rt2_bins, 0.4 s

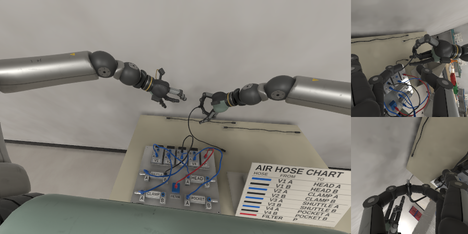R 578 -80 1130, 36 64 -68, -71 -29 -65, 6, tips 0 -14 129, 23 77 146, 0 10 131, -23 77 145. L 546 31 1198, 22 -75 -62, -38 -65 66, 30, tips 0 24 145, 23 -102 129, 0 -23 146, -23 -102 129. Base. Head 6 49. Camera 133 8 1555, 65 7 -76, 10 -99 0

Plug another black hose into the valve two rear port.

0 128 138 123 128 127 126 255 128 121 134 128 126 129 128 137 138 128 126 129 133 110 114 128 128 128 195 128 128 128 128 128 128 128 128 128 128 128 128 128 128 128 128 128
